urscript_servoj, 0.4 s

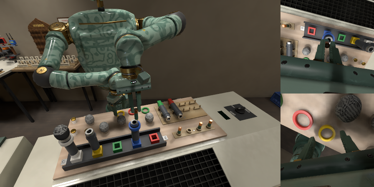R joints 71 12 -95 101 98 -103 79, 352 9 36, 0 0 -100, 71 -71 0, 64. L joints 104 15 -102 75 119 -93 88, 571 68 222, 21 0 -98, 1 -100 0, 13. Torso joints 409. Base. Camera 902 18 523, -80 17 -58, 23 97 -4
servoj([1.2440, 0.2038, -1.6630, 1.7630, 1.7117, -1.7953, 1.3728]) # right
rq_move(108) # right
servoj([1.8156, 0.2639, -1.7789, 1.3026, 2.0787, -1.6209, 1.5284]) # left
rq_move(226) # left
set_torso([0.409])
set_base([0.000, 0.000, 0.0000])

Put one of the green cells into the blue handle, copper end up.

servoj([1.2392, 0.2053, -1.6641, 1.7619, 1.7037, -1.7903, 1.3694]) # right
servoj([1.7987, 0.2446, -1.7798, 1.2938, 2.0568, -1.6005, 1.5358]) # left
rq_move(254) # left
set_base([0.000, 0.000, 0.0002])
